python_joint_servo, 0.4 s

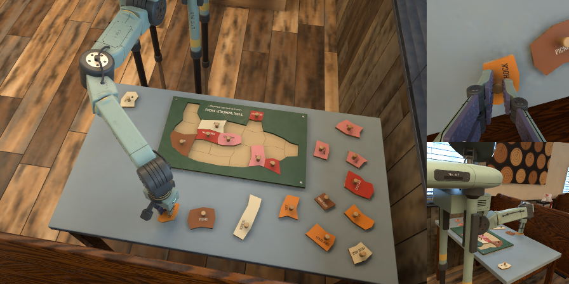R joints 12 99 -103 60 -76 83 66, 857 192 69, 0 0 -100, 34 94 0, 12. Torso joints 606. Base. Camera 1187 388 1069, -51 -8 -86, -16 99 0
arm.servo_j([0.211, 1.721, -1.804, 1.044, -1.323, 1.447, 1.144])
arm.gripper.move(0.012)
torso.move(0.606)
base.move(0.000, 0.000, 0.000)

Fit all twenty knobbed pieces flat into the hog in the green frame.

arm.servo_j([0.385, 1.793, -1.750, 1.474, -1.332, 1.418, 1.015])
arm.gripper.move(0.008)
